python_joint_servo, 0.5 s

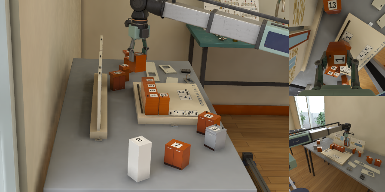R joints 21 99 169 161 0 -99 39, 776 -283 160, 0 0 -100, -87 -49 0, 49. Torso joints 662. Camera 896 1551 717, -8 -93 -37, -100 6 5
arm.servo_j([0.372, 1.725, 0.169, 0.161, 0.001, -1.727, 0.685])
arm.gripper.move(0.049)
torso.move(0.662)

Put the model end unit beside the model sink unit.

arm.servo_j([0.436, 1.719, 0.159, 0.151, 0.002, -1.719, 1.032])
arm.gripper.move(0.039)
